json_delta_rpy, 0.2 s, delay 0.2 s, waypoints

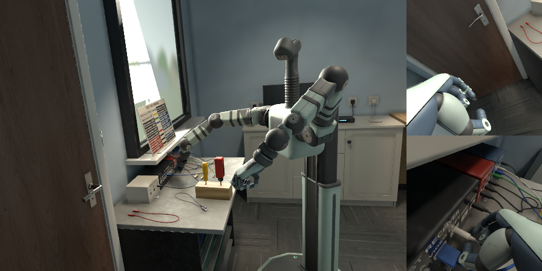R 567 -553 42, 56 -12 -82, -49 -85 -21, 9, tips 15 24 90, 15 55 91, 5 37 62, -8 34 55. L 477 381 306, -3 -17 -99, -99 16 0, 13, tips 14 -21 91, 14 -58 92, 6 -37 62, -8 -34 56. Base. Camera 837 1227 739, -26 -93 -25, -96 28 -8

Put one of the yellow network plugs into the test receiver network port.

{"right": {"position": {"x": -23.2, "y": 9.7, "z": 19.7}, "thumb": {"thumb_x": 0.3, "thumb_y": -0.3, "thumb_z": 0.3}, "index": {"index_x": 0.1, "index_y": -0.1, "index_z": -0.1}, "middle": {"middle_x": 0.0, "middle_y": 0.1, "middle_z": 0.5}, "ring": {"ring_x": 0.0, "ring_y": 0.0, "ring_z": 0.1}}, "left": {"position": {"x": 0.9, "y": 0.0, "z": -0.4}, "rotation": {"roll": 0.1, "pitch": 0.2, "yaw": 0.3}, "thumb": {"thumb_x": 0.0, "thumb_y": 0.1, "thumb_z": 0.0}, "index": {"index_x": -0.1, "index_y": 0.1, "index_z": 0.0}, "middle": {"middle_x": 0.0, "middle_y": 0.6, "middle_z": -0.8}, "ring": {"ring_x": -0.8, "ring_y": 0.0, "ring_z": 0.6}}, "base": {"forward": -0.3, "left": -0.4, "turn_left": 0.0}}
